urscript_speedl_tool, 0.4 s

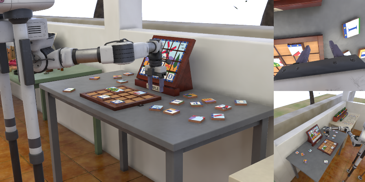R 87 449 1759, 1 100 0, 70 0 -71, 65. Base. Camera 512, -1 25 97, 100 3 0

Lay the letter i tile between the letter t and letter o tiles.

speedl(in_tool([0.028, 0.213, 0.020, 0.01, -0.01, -0.31]), a=5)
rq_move(104)
set_base([0.000, 0.000, 0.000])
